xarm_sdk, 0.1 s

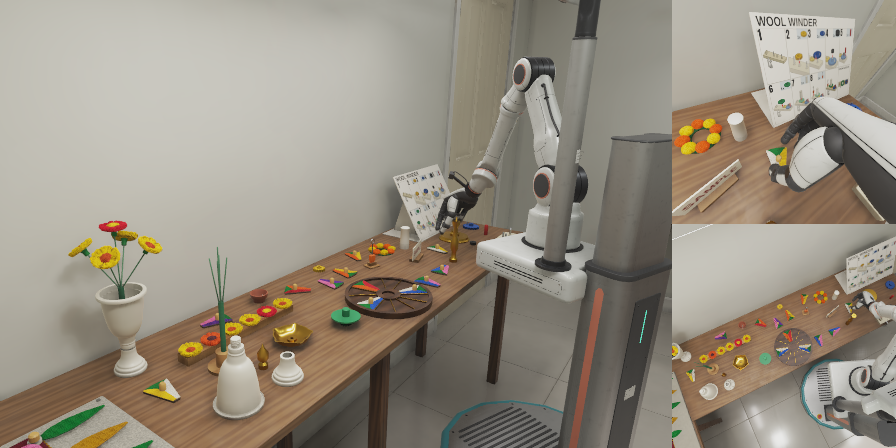R 605 -64 100, 12 40 -91, 88 -47 -9, 27, tips 21 33 176, 21 101 178, 9 62 105, -14 57 93, -30 56 84. Base. Camera -822 1272 681, 82 -49 -29, -51 -86 1
arm.set_servo_cartesian([605.1, -64.0, 99.9, -174.4, -23.8, 59.9])
arm.set_gripper_position(168)
arm.move_thumb(21.4, 33.0, 176.3)
arm.move_index(21.4, 100.9, 178.2)
arm.move_middle(9.3, 61.6, 104.8)
arm.move_ring(-13.8, 57.3, 93.5)
arm.move_little(-30.0, 55.7, 84.4)
base.move(0.0, 0.0, 0.0)

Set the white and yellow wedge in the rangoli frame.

arm.set_servo_cartesian([605.8, -85.1, 78.9, -178.0, -26.3, 64.4])
arm.set_gripper_position(170)
arm.move_thumb(21.1, 33.5, 176.7)
arm.move_index(21.3, 100.4, 178.0)
arm.move_middle(9.2, 62.0, 104.8)
arm.move_ring(-14.0, 58.1, 92.9)
arm.move_little(-29.7, 55.9, 83.7)
